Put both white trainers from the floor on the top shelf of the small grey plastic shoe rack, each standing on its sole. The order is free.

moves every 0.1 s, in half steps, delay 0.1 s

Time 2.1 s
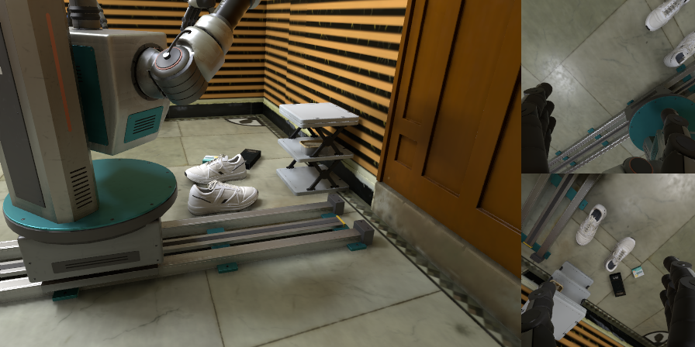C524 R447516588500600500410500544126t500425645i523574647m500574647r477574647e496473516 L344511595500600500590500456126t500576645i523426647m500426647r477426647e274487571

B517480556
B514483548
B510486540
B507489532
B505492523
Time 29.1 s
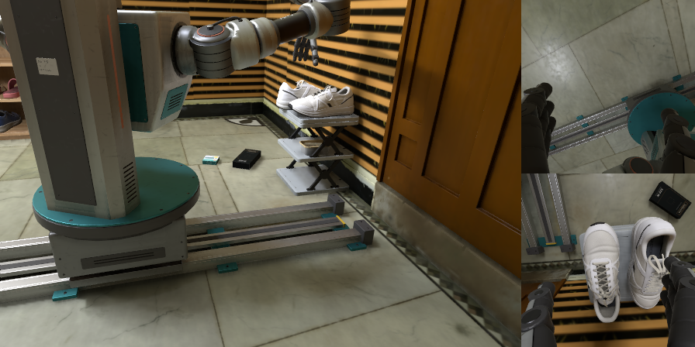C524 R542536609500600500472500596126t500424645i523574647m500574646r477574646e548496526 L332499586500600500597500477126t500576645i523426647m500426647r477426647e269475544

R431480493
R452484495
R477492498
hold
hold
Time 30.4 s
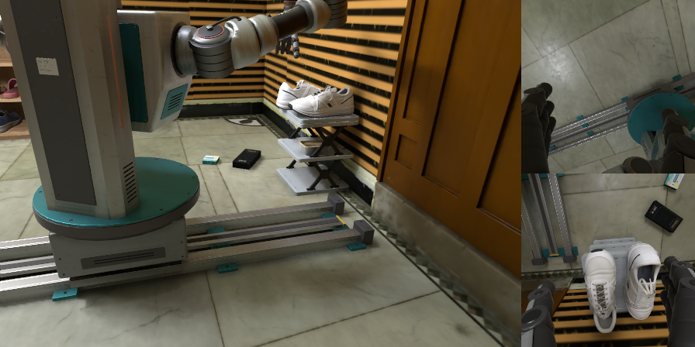C524 R526530608500600500472500596126t500424645i523574647m500574646r477574646e546492527 L332499586500600500597500477126t500576645i523426647m500426647r477426647e269475544

done
